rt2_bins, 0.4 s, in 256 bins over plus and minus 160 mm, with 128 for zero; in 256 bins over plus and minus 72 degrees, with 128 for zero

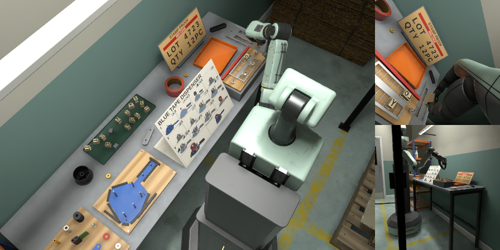R 706 346 1089, 45 1 -89, 8 100 5, 7, tips 19 37 149, 21 72 150, 8 54 76, -13 51 68. Base. Camera -426 -34 2296, 40 29 -87, 55 -84 -2

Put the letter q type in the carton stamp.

0 145 118 53 128 128 128 255 128 128 128 128 128 128 128 128 128 128 129 128 128 128 128
